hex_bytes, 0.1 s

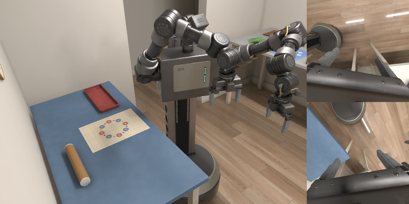R 280 622 928, 0 100 0, 98 0 18, 110. L 513 721 882, -1 100 0, 18 0 -98, 110. Base. Camera 923, -4 54 84, 100 7 0

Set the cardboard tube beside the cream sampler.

8008008008008008000008008008008008008000007FD800762
